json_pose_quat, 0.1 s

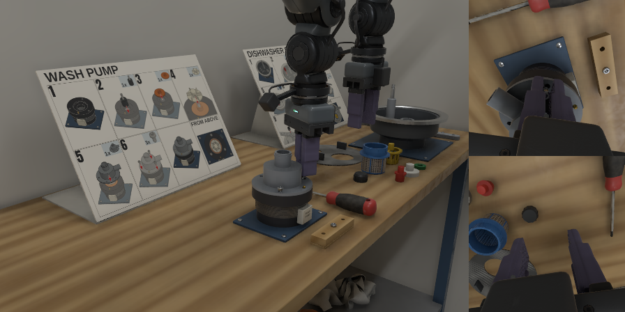R 390 -213 150, 0 1 -100, 10 99 1, 46. L 399 -5 96, -1 0 -100, -87 50 1, 10. Base. Camera -4 689 374, 61 -73 -31, -77 -64 0
{"right": {"position": [0.390, -0.213, 0.150], "rotation": [0.000, -0.052, -0.999, -0.003], "gripper": 0.046}, "left": {"position": [0.399, -0.005, 0.096], "rotation": [0.003, 0.502, -0.865, -0.002], "gripper": 0.010}, "base": [0.000, 0.000, 0.000]}

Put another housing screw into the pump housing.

{"left": {"position": [0.400, -0.006, 0.094], "rotation": [0.001, 0.502, -0.865, 0.000], "gripper": 0.000}}
